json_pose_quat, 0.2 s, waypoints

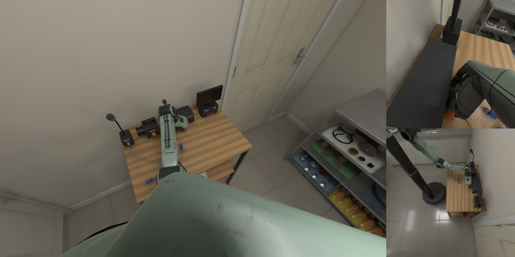R 362 -619 892, 43 -5 -90, -78 -53 -34, 0, tips 19 44 127, 24 69 130, 8 54 76, -14 51 68. Base. Head -71 53. Camera 52 -68 1694, 20 -57 -80, -95 -33 0
{"arm": {"position": [0.362, -0.619, 0.892], "rotation": [0.083, -0.851, 0.476, -0.205], "gripper": 0.000, "thumb": [0.019, 0.044, 0.127], "index": [0.024, 0.069, 0.130], "middle": [0.008, 0.054, 0.076], "ring": [-0.014, 0.051, 0.068]}, "base": [0.000, 0.000, 0.000], "head": [-1.240, 0.925]}

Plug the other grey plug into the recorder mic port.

{"arm": {"position": [0.367, -0.623, 0.893], "rotation": [0.084, -0.853, 0.474, -0.204], "thumb": [0.024, 0.058, 0.120], "index": [0.027, 0.054, 0.122], "ring": [-0.014, 0.050, 0.068]}}
